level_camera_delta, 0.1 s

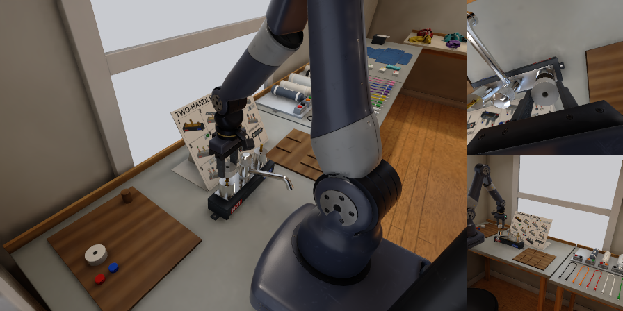R -2 493 578, 0 100 0, -59 0 -81, 48. Base. Camera 655, 2 61 79, 100 -3 0

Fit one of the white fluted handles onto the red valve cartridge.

R500502500500500500491 B500500500
